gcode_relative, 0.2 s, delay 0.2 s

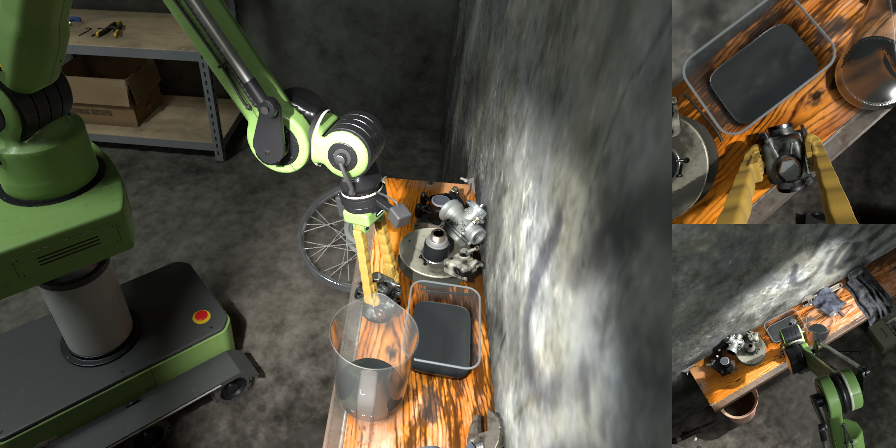R 403 -609 68, 7 -24 -97, -96 -27 0, 42. Camera -10 -1048 691, 46 62 -63, 81 -59 0

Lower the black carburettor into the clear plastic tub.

G91 G1 X0.0 Y0.2 Z24.3 A0.0 B0.0 C0.0 S28.1
